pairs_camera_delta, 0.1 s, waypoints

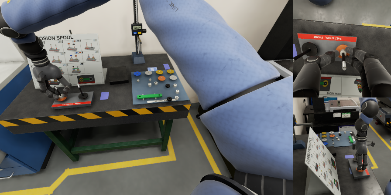R -453 -19 695, -1 72 69, -99 9 -11, 15, tips 0 -20 177, 15 18 178, -15 18 178. Base. Camera 531, 0 -72 -69

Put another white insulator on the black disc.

position x=+0 y=-31 z=-30 rotation rx=-0.1 ry=+0.2 rz=+0.1 grip=+7 thumb thumb_x=+0 thumb_y=-4 thumb_z=+0 index index_x=+0 index_y=+4 index_z=+0 middle middle_x=+0 middle_y=+4 middle_z=+1 | base forward=+0 left=+0 turn_left=+0.0
